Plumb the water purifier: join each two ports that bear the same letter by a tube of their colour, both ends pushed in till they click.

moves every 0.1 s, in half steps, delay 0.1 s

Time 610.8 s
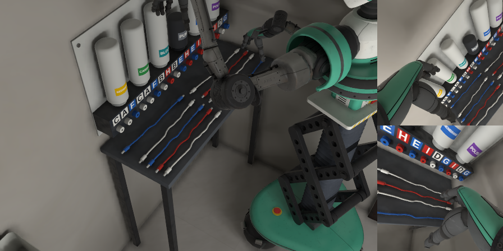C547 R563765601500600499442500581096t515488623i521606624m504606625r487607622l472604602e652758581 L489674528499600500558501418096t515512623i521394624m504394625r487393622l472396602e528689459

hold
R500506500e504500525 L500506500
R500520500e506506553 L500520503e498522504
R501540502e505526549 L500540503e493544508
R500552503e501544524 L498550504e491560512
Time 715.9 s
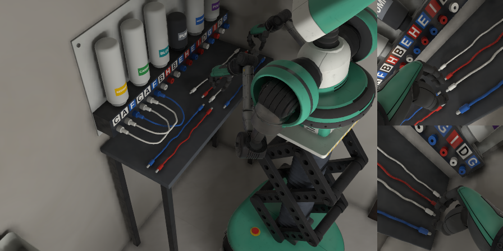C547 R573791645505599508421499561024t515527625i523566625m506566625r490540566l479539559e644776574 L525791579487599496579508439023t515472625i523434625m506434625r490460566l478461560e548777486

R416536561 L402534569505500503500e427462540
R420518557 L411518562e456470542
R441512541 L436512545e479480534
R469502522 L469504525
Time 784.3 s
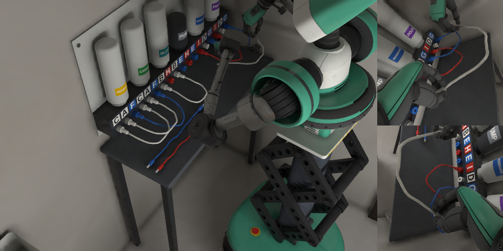C547 R568768639512596524409520463006t515535624i524555625m507557626r490543556l478542551e642759603 L534766590491599514499514401006t515465624i524444625m506443625r490458556l478458551e511756486

hold
hold
hold
Re491506495
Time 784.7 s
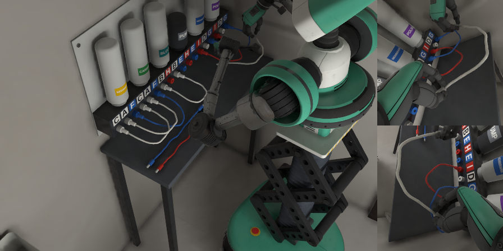C547 R568768640512596524409520463006t515535624i524555625m507557626r490543556l478542551e642759603 L533766591491599514500514401006t515465624i524444625m506443625r490458556l478458551e511756486

Re471518482
Re454526470
Re447526465
Re446522466
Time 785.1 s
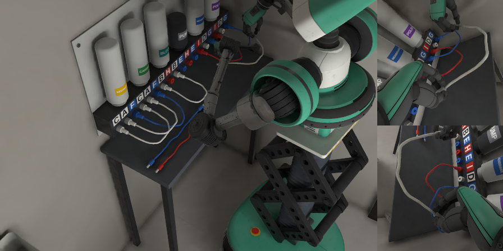C547 R568768640512597523409520463006t515535624i524555625m507557626r490543556l478542551e637762600 L533766591491599514500514401006t515465624i524444625m506443625r490458556l478458551e511756486

Re456516473
hold
hold
hold
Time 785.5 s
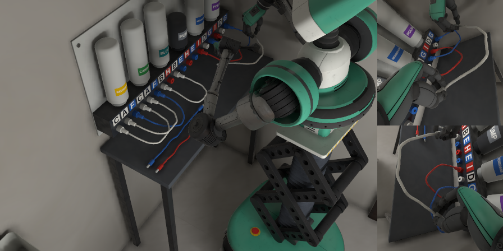C547 R568768640512596523409520463006t515535624i524555625m507557626r490543556l478542551e629766595 L533766590491599514500514401006t515465624i524444625m506443625r490458556l478458551e511756486

hold
R497500502502496499500 L499500506500502500500
R481504512502486496500e499484521 L493506526502512499500
R464510526502472493500e496464544 L482510555503528500500
R439510542503456490500e485434568 L472512593506544501500
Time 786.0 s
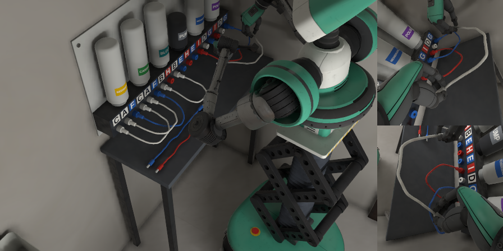C547 R565769641512596525412522458006t515535624i524555625m507557626r490543556l478542551e629764596 L532767594492599515494514401006t515465624i524444625m506443625r490458556l478458551e511755487

R424510555503444488500e466412577 L467510620508556501500
R426514555503442488500e448412561 L472514626510556500500
R437522547503446490500 L477520617508552501500
R452528530502458493500 L489526590508542501500
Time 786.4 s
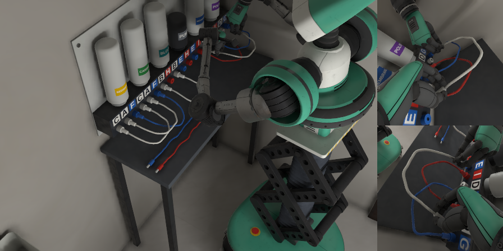C547 R552772652511594531436530430006t515535624i524555625m507557626r490543556l478542551e623749610 L527770617498598520460518410006t515465624i524444625m506443625r490458556l478458551e512748502

R467534513502470496500 L496532559508532501500
R481528502502482496500 L499528528506518501500
R492512499502492499500 L499514511
hold
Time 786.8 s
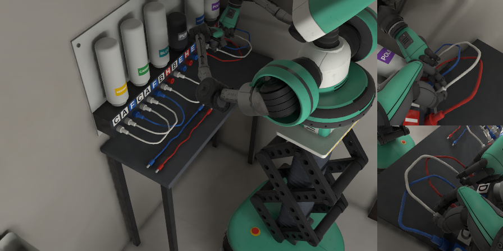C547 R545778655508594534452533419006t515535624i524555625m507557626r490543556l478542551e614742611 L526776628502597524443520420006t515465624i524444625m506443625r490458556l478458551e518743516

hold
hold
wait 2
R503500500 L502498499
hold
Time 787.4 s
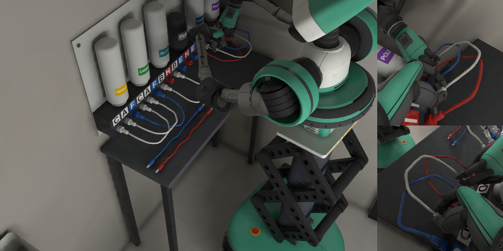C547 R545778655508594534451533419006t515535624i524555625m507557626r490543556l478542551e614742611 L526776628501597524443520420006t515465624i524444625m506443625r490458556l478458551e519743516

hold
L502500499
hold
R499498498
Re492506493
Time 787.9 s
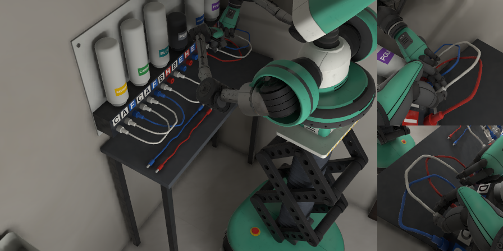C547 R546778655508594534451533419006t515535624i524555625m507557626r490543556l478542551e614742611 L526776628501597524443520420006t515465624i524444625m506443625r490458556l478458551e519743516

Re481514482
Re473518475
Re468516472
Re468514472
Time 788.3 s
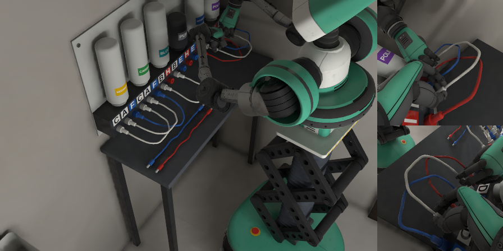C547 R545778655507594534451533419006t515535624i524555625m507557626r490543556l478542551e611744608 L526776628501597524443520420006t515465624i524444625m506443625r490458556l478458551e519743516

Re473510475
hold
hold
hold
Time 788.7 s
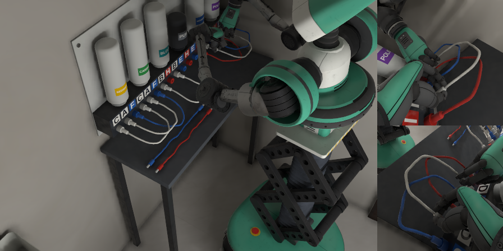C547 R546778655507594534451533419006t515535624i524555625m507557626r490543556l478542551e606746604 L526776628501597524443520420006t515465624i524444625m506443625r490458556l478458551e518743516

R497498502 L496498501501502502500
R491498505 L492498503501504502500
R489498506501500502500e500488510 L491498505
R489500506e504488512 L491500505
R492500506 L489500506
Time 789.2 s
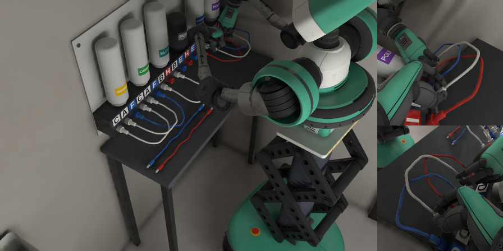C547 R544778655507594534451533419006t515535624i524555625m507557626r490543556l478542551e605745605 L525776628501597524442520421006t515465624i524444625m506443625r490458556l478458551e519742517

R491498507 L491500507
hold
hold
hold
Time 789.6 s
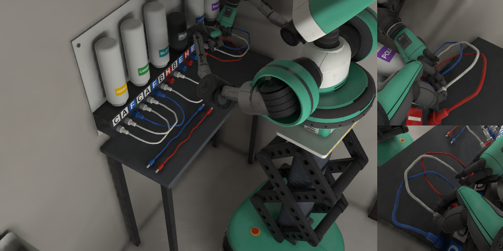C547 R543777657507594534451533419006t515535624i524555625m507557626r490543556l478542551e605742606 L523776629501597524441520422006t515465624i524444625m506443625r490458556l478458551e519741518

hold
R497500502 L494500499
R494502502 L492500499
R492502503 L490500500
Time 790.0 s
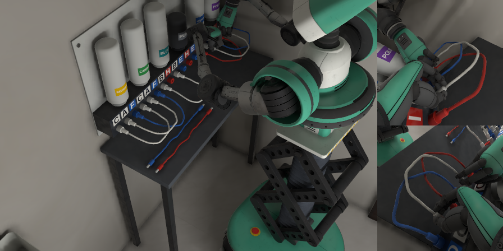C547 R543777657507594534451533419006t515535624i524555625m507557626r490543556l478542551e605742606 L523776629501597524441520422006t515465624i524444625m506443625r490458556l478458551e519741518

R492500506 L487500503
R491500507 L484502502
R489500509 L482502504
R488502507 L484502505
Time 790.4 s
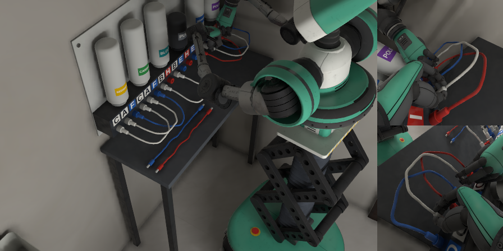C547 R542777657507594534451533419006t515535624i524555625m508557626r490543556l478542551e604741606 L523776629502597524441521422006t515464624i524444625m506442626r490458556l478458551e519740519

R490502503 L486502508501498502500
R490500503 L485504507
R492502506 L485504504
R497500502 L494502499
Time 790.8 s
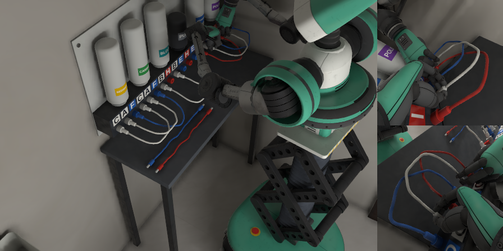C547 R541778657507594534451533419006t516535624i524555626m508557626r490543556l478542551e603740607 L522776630501597525441521422006t516464624i524443625m506442626r490458556l478458551e520740519

R502500499 L500502500
L500502500
L500502500
R499500498
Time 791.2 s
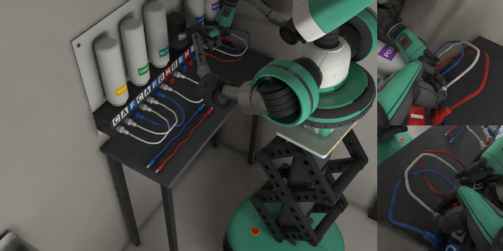C547 R541778657507594534451533419006t515535624i524555625m507557626r490543556l478542551e603741606 L522776630501597525441521422006t516464624i524443625m506442626r490458556l478458551e519740519

hold
hold
hold
Ri497489496 Lt502481493
R498500501t501516494i498493497m498493496r500499502l500499501 L497500500t501487495i498506497m500507496r500501502l500501501
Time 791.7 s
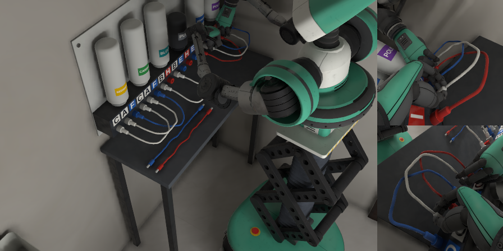C547 R541778657507594534451533419006t515535624i524555625m507557626r490543556l478542551e604741606 L522776630501597525442521422006t516464624i524443625m506442626r490458556l478458551e519740519

Rt500504498i499502499m499501498r500498506l501498505 Lt500497499i499499499m501500498r500501504l501502505
R498500501501500502500t500496500i500508500m500506499r501497507l501498507 L497500500501500502500t500505501i500494501m501495500r500502508l500501506
R499502498507498509500t500495500i500508500m500507500r500499507l501499506 L500500500505494509500t499506501i500494501m500495500r500501505l501502507
R503502495516498520500t500495500i500507500m500507500 L505502496510488520500t499506501i500494501m500495501
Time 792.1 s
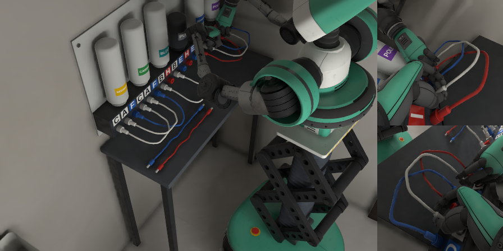C547 R541777658506594535451533419011t515533624i524560625m507559624r490540562l479539556e604741606 L522776630500597526441521422012t516466624i524439625m507439625r490459562l478460556e519740519

R508504491527496535500t500497500i500502500m499508501r500501503l500500502 L511502494519480534500i500498500m500498500r500500502l501501503
R513504487536496546500t500499500m499509502r500500502 L517502492525474544500t500501500
R516506485541494549500 L521502491528470552500r500500502e504548456
R516508485542494551500m500509503 L521502491529470553500r500500502e525554467
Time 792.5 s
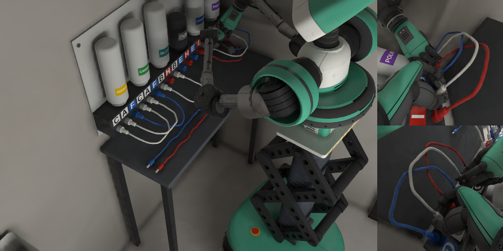C547 R542777657482584552444535425018t515529624i524564625m505561624r490540566l479539559e614755601 L523776629472589536449518416019t515471625i524436626m506436625r490460564l479461560e517746511

R515510486542494551500m501508503 L518504494531468552500
R511510489539494550500m501508502e574564416 L515506496528470549500
R511510491533494543500m501506502e557548427 L513508497522474541500
R508508494526496530500 L509504498517482532500
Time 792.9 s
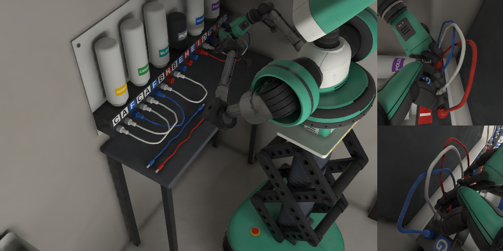C547 R544778655455556570435533432020t515529624i524564625m506565625r490540566l479539559e631770587 L525777628437566542461519410019t515470624i524436626m506436625r490460566l479461560e524757506

R505504496515498516500 L502500499509490518500
Rm501502500 L499500498
Rm501501500 L497500500500498503500
L500502500
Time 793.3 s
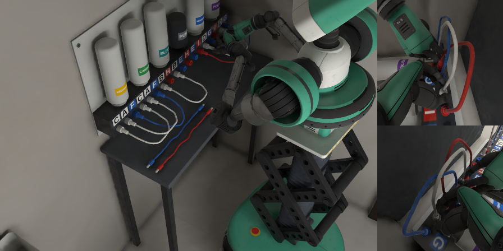C547 R544778655449544574432532434021t515529624i524564625m506567626r490540566l479539559e636774580 L525777628428556541464520409019t515470624i524436626m506436625r490460566l479461560e529762505

Rm501500500
hold
Rt500504500i500495500m500494499 Lt500495500i500506500m500505500
R503500498 L502498499
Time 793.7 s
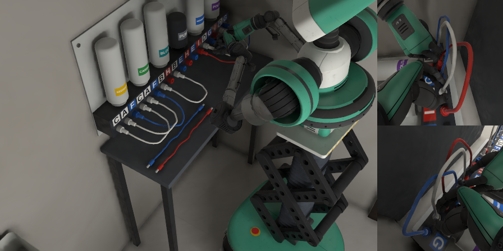C547 R544778655449544574432532434020t515529624i524563625m506566626r490540566l479539559e636774580 L526777628427556540465520409019t515470624i524436626m506436625r490460566l479461560e529762505

R505500496t500504500i500495500m500494499 Lt500495500i500506500m500505500
Rt500504500i500495500m500495500 L502498499t500495500i500506500m500505500
Rt500504500i500495500m500496500 Lt500495500i500506500m500505500
Rt500504500i500495500m500495500 Lt500495500i500507500m500505500
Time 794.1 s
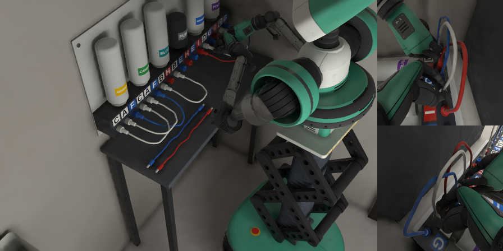C547 R545778655449545574432532434008t515535624i524557626m506558625r490540566l479539559e637774580 L526777628427556540465520409005t515464625i524444626m506443626r490460566l479461560e530762505

Rt500504500i500495500m500495500 Lt500494500i500507499m500500499
Rt500504500i500495500m499500500 Lt500493499i499507498
Rt500506500i500494499m500501500 Lt500488496m499506497
Rt500507499i500494498 Lt500487495i497507497m499507498r500500499l500499499
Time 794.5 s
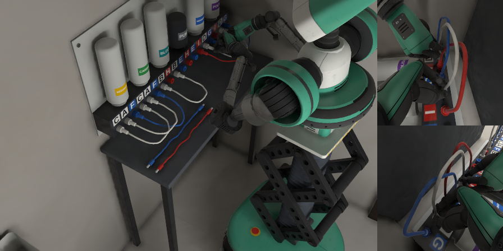C547 R545778655449544574432532434003t515536625i524553626m506556626r490540566l479539559e637774580 L526777628427556540465520409003t516463626i525448626m506444625r490460566l479461560e530762505

R497500502t500512496i498492497m500494498 L495500504r500500498l500499498
R491500505t503532485i494482492m499484492r500500498l500500498 L491500505t500486495i497508497m500504499r500500497
R485500510t505543474i491476488m498478487r500500497 L481500508t500485495i497509497l500500498
R478500517t504539479i493479490m498482490l501500497 L469504512t500484495i497510497m500502500
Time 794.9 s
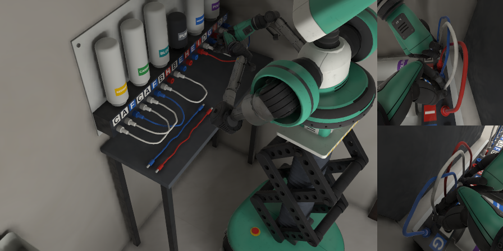C547 R545778655449545574432532434000t516539625i523551626m506549622r490540565l478539558e637774580 L526777628427556541464520409000t516463625i525447626m506451623r490460564l479460558e529762506

R470502521m499492495r500500497 L457506516t500483494r500499499
R467504523t504538478i493479489m500498499r500500497l501501498 L448510518t500487496i497508497m500499501l501500499
R466506524i491477489m500499500l500500498 L444510516t499489497i498507498m500497501
R473506524r500501497l500500498 L447512511l501500500
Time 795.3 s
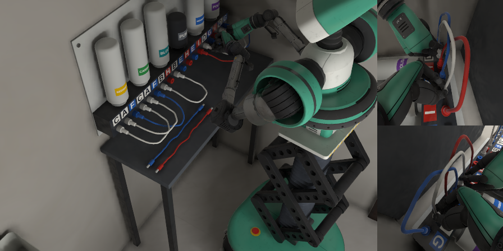C547 R543778657450545574432532434000t517542624i526553626m505539617r490540561l479540555e634773582 L524776629428556541464521409000t517463625i525448626m506453623r490459562l479460557e529760506

R472506522t502531484i492479491m500500501l500501498 L450512511r500500501
R465506514t501525488i492481492m500503502 L455512517
R468506507t500519492i493483493m500505503r500501500l500501500 L462512517
R480506503501500502500t499515495i494486495m501506504l500500501 L472510509
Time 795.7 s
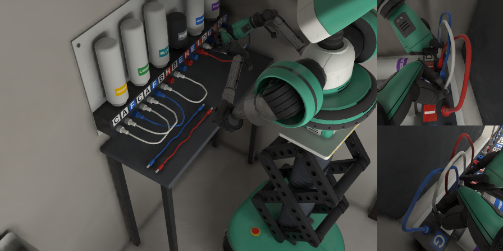C547 R543778657450545574432533434000t518543623i527553626m505540618r490541559l479541553e634773583 L523776629428556542463521409000t517463625i526448626m506451623r490459563l479460557e528760506

R485506504t498510497i495489496m501508504r500500501e500504490 L477508506
R484504505t498506498i496492497m501508504r500500502l500499502
Rr500500502 L474508505
Rr500500502l501499502
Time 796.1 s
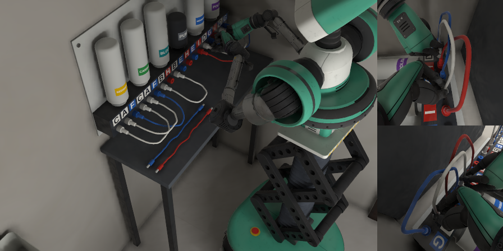C547 R543778657450545574432532434000t516540624i526550626m506546621r490541561l478540555e634773582 L524776629428556541464520409000t517462625i526448626m506450623r490459563l479460557e528761506

hold
Rr500500501
Rl500500501
R488496504t500506498i498497499m500505503r500500501 L477504503t499492497i497505498m501498500l500500501
R494488499t500498499i499504500m501511503r500500502l500500502 L484496500t498499499i498498500m501492502r500500502
R504478489498500501500t500491500i499513500m501516503 L493484488500498500500t498507499i499490499m501486502l500500502
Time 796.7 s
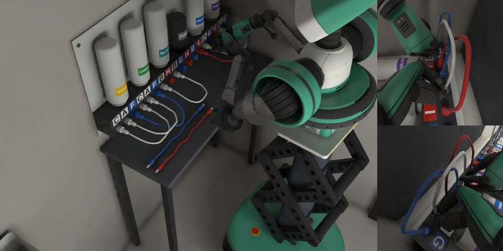C547 R543778656450545574432532434000t516540624i525549625m506548622r490541563l479540557e634773582 L524776629428556541464520409000t517462625i526447626m506450623r490459563l479460557e529761506

R513466477498504501500t500489501m501516503r500500502l500500502 L500470474502496499500t499509499i500486500m500486502r500500502
R513462455491514505500t500490501i499517499m500512502 L497464447501488492500t499509499i499489497m500491500
R507470431479530506500t500495500i498509498m500505500r500499501e506516459 L486472414501480482500t500505500i499493498m500496500r500501501l500500501e485518448
R497480416470542511500i499504500m500501500e511516459 L468478391502472476500i499498499m500499500e481522431
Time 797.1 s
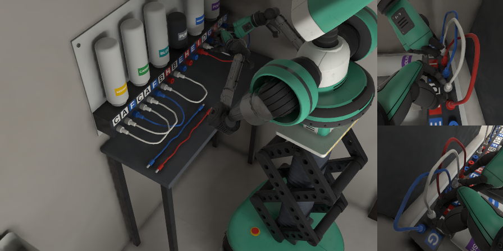C547 R545773653452546575429530436019t515530625i524563626m507565626r490541565l479539559e636775580 L523772624428558538468521408020t515470624i524436626m506435625r490459565l479461559e527762503

R488484410466548512500i500498500e514512469 L453484379501468472500i500500501
R484492408463548511500e513508475 L447492374499466470500
R484498408463550511500e507506479 L444498374498464468500
R487502409464550513500e502504480 L444502374498464468500
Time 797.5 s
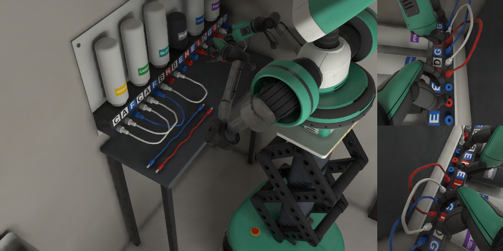C547 R545770635472560575411512457023t515528624i524566625m507566625r490540566l479540559e638777572 L516769601433570525491526404023t515472624i524434625m506434625r490460566l478461560e524766487

R487506409464552513500e495504484 L446506372498464468500
R488506410461552512500e487502487 L445506371499464470500
R487506411461552512500e479500493 L445508371501464469500
R487506411461552512500e473500498 L445508371500464467500
